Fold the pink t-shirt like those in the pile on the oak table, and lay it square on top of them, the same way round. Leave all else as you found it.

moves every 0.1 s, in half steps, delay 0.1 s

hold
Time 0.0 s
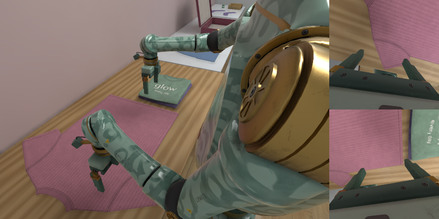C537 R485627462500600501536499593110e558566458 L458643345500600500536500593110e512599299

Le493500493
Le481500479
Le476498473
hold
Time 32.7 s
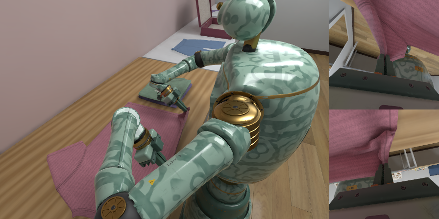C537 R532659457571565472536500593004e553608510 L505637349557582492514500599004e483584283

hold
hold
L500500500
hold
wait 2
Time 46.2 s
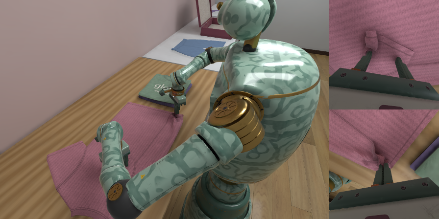C537 R520670465500600500460500592003e570605517 L452678375501600500575500566073e478612309

L472498517499502501505
L473500516
L475500514
L478496512503500503500
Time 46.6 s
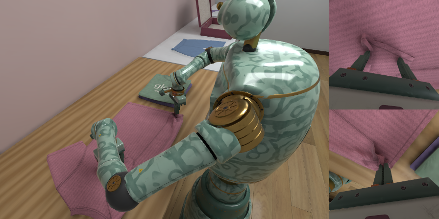C537 R520670465500600500460500592003e570605517 L446678378500600499576500565078e477612313

L479494510
L480486509503500503500
L482478510504500504503
L485474510
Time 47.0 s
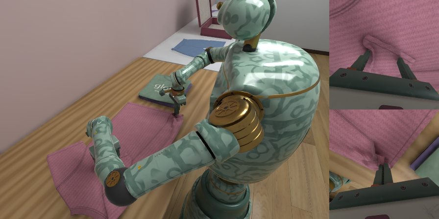C537 R520670465500600500460500592003e570605517 L442676381499600501576500565079e475612316

L487474507503500503500
L492478506503500503500
L494482503
hold
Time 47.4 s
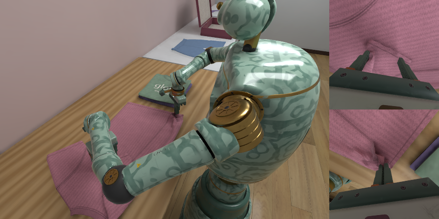C537 R520670465500600500460500592003e570605517 L439671382497600503576500565081e474610317

L500496500
hold
hold
R500498503 L506496491500496500500
R497498506 L512492481499492499500
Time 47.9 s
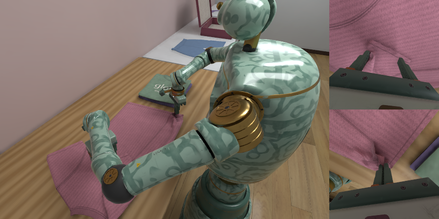C537 R520670465500600500460500592003e570605517 L439670382497600504575500566081e474609317

R496500510 L518490470500486497500
R495500511 L521490464499482496500
R493498513 L525492463497482497500
R492498514 L526494464497482497500
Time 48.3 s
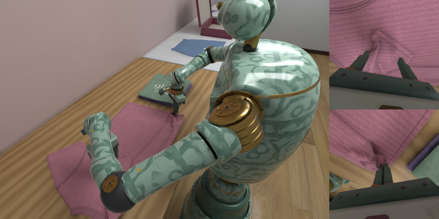C537 R519670468500600500460500592003e570605517 L443668376498600502568500574081e475608311

R490500513 L526498464499482496500
R490500513 L526500464499482496500
R490502513 L529504464499482499500
R490506513 L529508464499482499500
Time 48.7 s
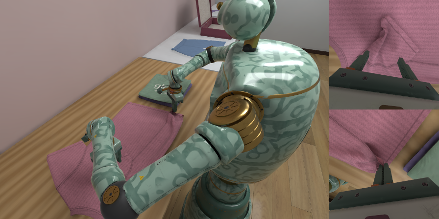C537 R516670471500600500460500592003e570604518 L448668368499600501557499582081e477606303

R490508513 L528512466499482499500
R489510514 L526516467500482500500
R487514516 L524520473500486500500
R486518514 L521524478500490500500
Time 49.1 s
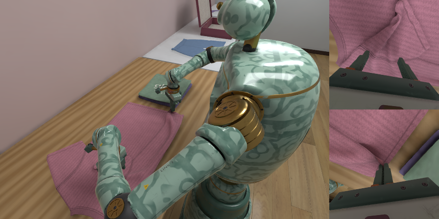C537 R514672474500600500460500592003e570604517 L454671361499600501545500589081e481605295

R486518514 L515524484500494500500
R489516511 L510522490500496500500
R494510506 L503514494
hold
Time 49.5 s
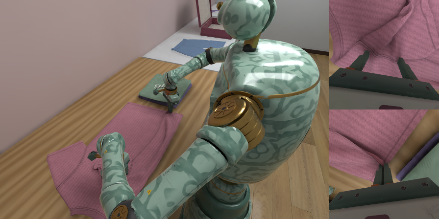C537 R511676476501600500460500592003e570606517 L457676358499600500541500591081e484606292

hold
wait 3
L503502500
L503506500
L500506500
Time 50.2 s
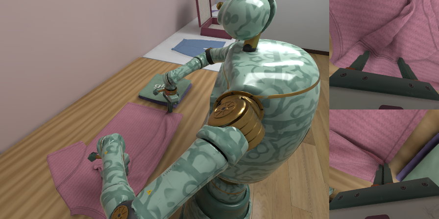C537 R511676476500600500460500592003e570606516 L457676358499600500541500591081e484607292

L500504500500500500497
L500502500
L500502500
L500502500
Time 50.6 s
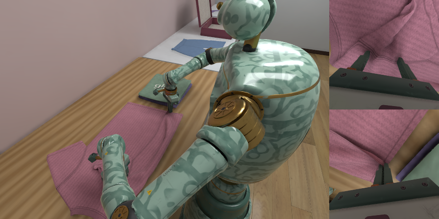C537 R511676476500600500460500592003e570606516 L457677358499600500541500591078e484607292

L500502500
L500502500
L501502499500500500503
hold
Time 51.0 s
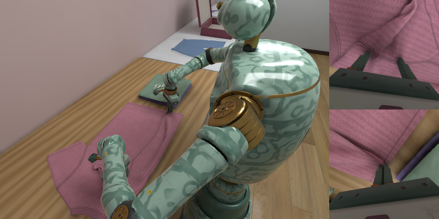C537 R511676476500600500460500592003e570606516 L457678358499600500541500591078e484608292

L500502500
L500502500500500500497
hold
L500502500
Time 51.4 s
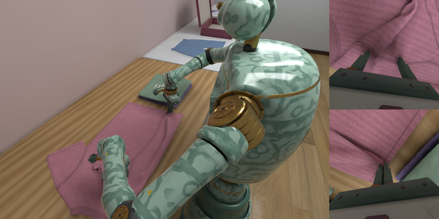C537 R511676476500600500460500592003e570606516 L457678358499600500541500591078e485608292

hold
L500500500
hold
L500500500500500500503
hold
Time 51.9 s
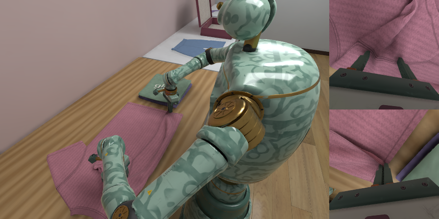C537 R511676476500600500460500592003e570606516 L457679358499600500541500591078e484608293

hold
hold
L503500500500500500497
L507500496500498500500
L511500491500496500500
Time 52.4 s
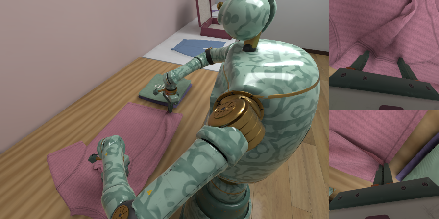C537 R511676476500600500460500592003e570606516 L457679358500600500541500591078e484608293

L514500491500496500500
L515500490500496500500
L515500490501496499500
L515500490501496499503
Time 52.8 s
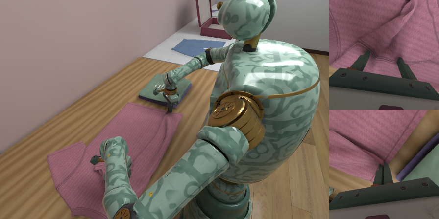C537 R511676476500600500460500592003e570606516 L460679356499600500539500592078e486607290

L513500490500494500500
L513500490500494500497
L514500488500496500500
L513500490500496500500
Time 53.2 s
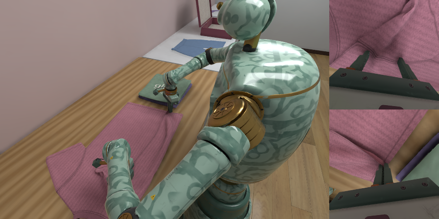C537 R511676476500600500460500592003e570606516 L463678354499600501535499594078e487607288

L508500494
hold
hold
L500500500499500499503
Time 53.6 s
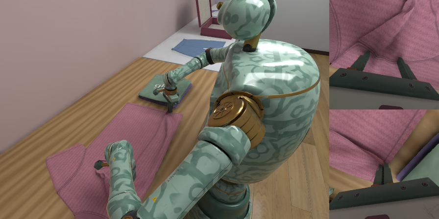C537 R511676476500600500460500592003e570606516 L464679353499600501534500594078e488606286

hold
L501500499500500500497
hold
hold
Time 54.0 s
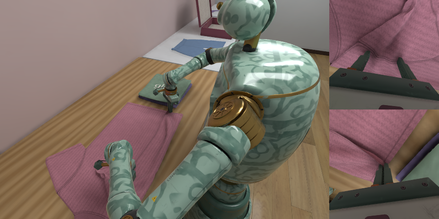C537 R511676476500600500460500592003e570606516 L464679353500600500534500594077e488606287

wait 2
R504500499 L504500499
R506500497 L510500496500498500500
R507498496 L513500493500496500500
R510498496 L513500493
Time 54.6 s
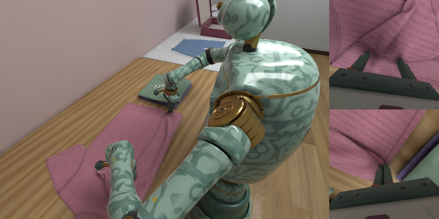C537 R512676476500600500460500592003e570606517 L465679352500600500533500595077e488606286

R510500496 L513500493500498500500
R508500497 L513500493
R507500496 L511500494500498500500
R508500494 L511500494500498500500
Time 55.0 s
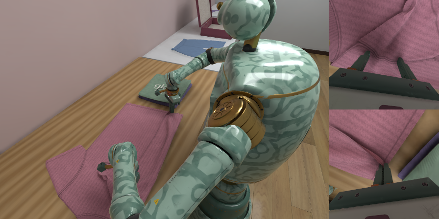C537 R514676475500600500460500592003e571606517 L468678351499600500531500595077e490605284

R508500494 L511500491500498500500
R508498497 L511500491500498500500
R508498497 L513500493500498500500
R508500497 L511500494500498500500
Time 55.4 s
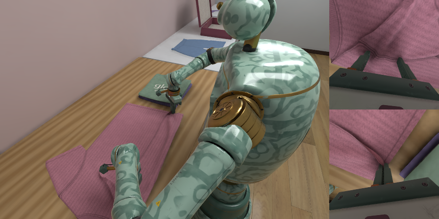C537 R515676475500600500460500592003e572606517 L470678349499600500530500596077e491604283

R506500497 L507500496
L504500499
hold
hold
hold
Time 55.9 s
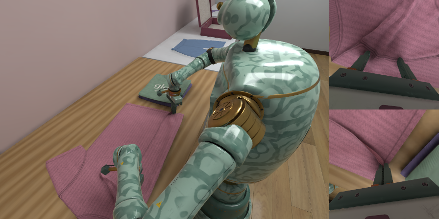C537 R516676474500600500460500592003e572606517 L471678349499600500529500596077e492604282

L499478501500502497500
L492458506500504497490
L476454516499514499500
L462460525499522499490
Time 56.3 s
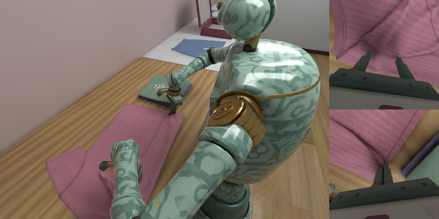C537 R516676474500600500460500592003e572606517 L470673349500600500532500595067e491602282

L447468535500526500500
L436476543500528500492
L436486546500528500500
L436492546499528501493
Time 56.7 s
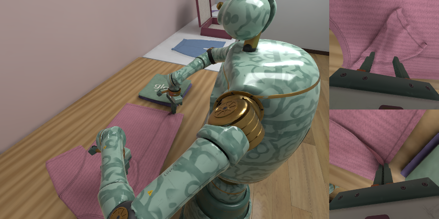C537 R516676474500600500460500592003e572606517 L458667358501600500550499587051e484603289

L438498546500528503500
L444500546501528501495
L451504539501524501500
L461506532500518503500
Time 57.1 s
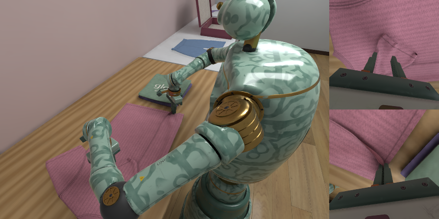C537 R516676474500600500460500592003e572606517 L445666367501600500567499574039e478605302

L479504519500510503500
hold
L500500500
L501500499500500500500
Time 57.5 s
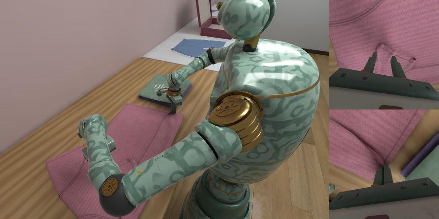C537 R516676474500600500460500592003e572606517 L441667371500600500572500570039e475606308

hold
hold
L497508497500510500500
L494518494501520501500
L494524494501526501500
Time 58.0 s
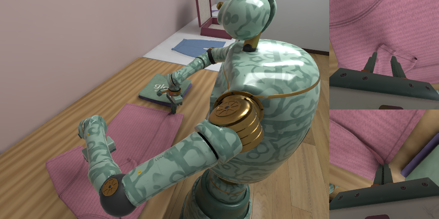C537 R516676474500600500460500592003e572606517 L441669370501600500575500566039e476607308

L494526494500528503500
L499526499500520503500
L501526499500512500500
L501524499
